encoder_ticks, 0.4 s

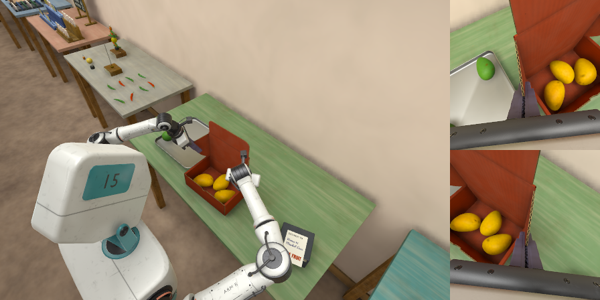R joints 108 21 -98 87 -92 64 38, 594 -1 163, 45 26 -85, 51 -86 0, 3. L joints 90 63 -73 101 -96 77 17, 571 296 162, 48 -18 -86, -37 -93 -1, 3. Torso joints 343. Base. Camera 78 -410 1046, 48 50 -72, 72 -69 0
3281,2284,929,3034,1005,2775,2481,3,3073,2760,1216,3195,956,2922,2238,3,343,0,0,2048

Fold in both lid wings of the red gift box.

3321,2167,893,3011,947,2860,2815,0,3097,2690,1189,3265,823,3014,2604,0,343,0,0,2048
